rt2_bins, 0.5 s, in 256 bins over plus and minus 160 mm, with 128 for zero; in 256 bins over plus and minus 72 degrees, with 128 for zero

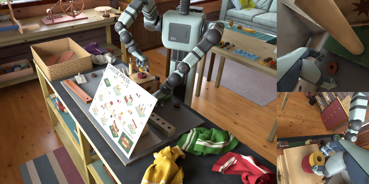R 459 -118 1008, 0 0 -100, 6 100 0, 30, tips 12 16 104, 20 60 105, 5 58 105, -8 36 47. L 618 27 869, 2 0 -100, -60 80 -1, 66, tips 13 1 105, 20 -79 105, 5 -78 105, -8 -34 56. Base. Camera 1566 372 1633, -76 -35 -55, -42 91 0

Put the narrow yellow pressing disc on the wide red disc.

0 128 127 128 128 128 128 206 128 128 128 128 128 128 128 128 128 128 128 128 127 128 128 128 128 128 46 128 128 128 128 128 128 128 128 128 128 128 128 128 128 128
